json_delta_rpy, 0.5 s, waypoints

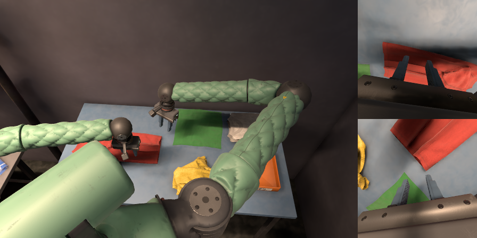R 620 -332 112, -8 15 -99, 85 53 1, 39. L 543 -132 112, 7 -4 -100, 47 88 0, 39. Base. Camera -107 -104 1097, 58 -24 -77, -40 -92 -1

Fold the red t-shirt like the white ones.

{"right": {"position": {"x": 7.5, "y": 29.1, "z": -45.3}, "rotation": {"roll": -1.5, "pitch": -1.1, "yaw": 20.1}, "grip": 0.38}, "left": {"position": {"x": -11.7, "y": -68.8, "z": -44.3}, "rotation": {"roll": -0.1, "pitch": -0.1, "yaw": -0.2}}, "base": {"forward": 0.1, "left": 0.0, "turn_left": 0.0}}
